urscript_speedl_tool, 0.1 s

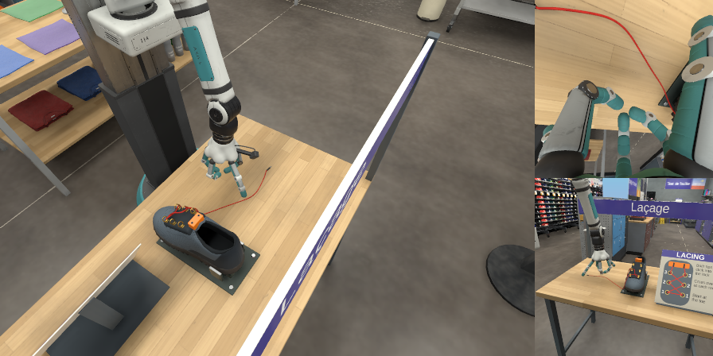R -147 761 598, -14 99 -9, -92 -16 -36, 14, tips 0 -15 132, 112 -37 129, 9 13 133, -9 12 132, -112 -37 129. Base. Camera 849, 0 80 61, 100 0 0

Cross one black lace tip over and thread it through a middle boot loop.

speedl(in_tool([0.013, 0.045, -0.049, -0.34, 0.01, -1.49]), a=5)
rq_move(233)
set_thumb([0.000, 0.000, 0.000])
set_index([0.000, 0.000, 0.000])
set_middle([0.000, 0.000, 0.000])
set_ring([0.000, 0.000, 0.000])
set_little([0.000, 0.000, 0.000])
set_base([0.000, 0.000, 0.00])
